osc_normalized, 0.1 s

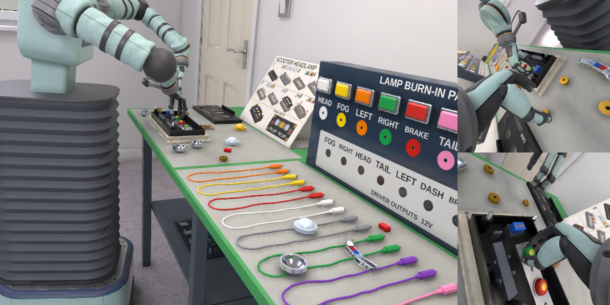R 389 68 34, 0 0 -100, 68 74 0, 17, tips 12 23 104, 18 52 105, 3 53 105. L 392 239 90, 0 0 -100, 0 100 0, 60, tips 12 -3 104, 18 -76 105, 4 -76 105. Base. Camera 370 -1379 381, 15 94 -31, 99 -13 7

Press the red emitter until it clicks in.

[0.000, 0.000, 0.000, 0.000, 0.000, 0.000, 0.63, 0.000, -0.032, 0.007, 0.000, 0.019, 0.006, 0.001, 0.019, 0.006, 0.000, 0.000, 0.000, 0.000, 0.000, 0.000, -0.51, 0.000, 0.000, 0.000, 0.000, 0.000, 0.000, 0.000, 0.000, 0.000, 0.000, 0.000, 0.000]
